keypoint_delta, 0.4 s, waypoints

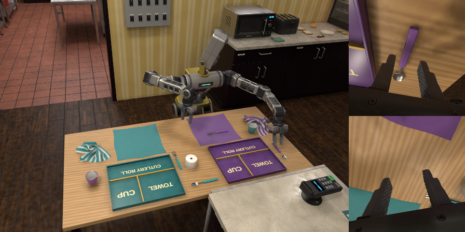R 119 1026 1387, 0 100 0, 73 0 -68, 50. L 715 1138 1319, 10 91 -40, 97 1 25, 36. Base. Camera 1178, 2 58 81, 100 -4 0

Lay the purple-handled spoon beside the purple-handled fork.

R500500500 L503524490500500499500501499 B500500500
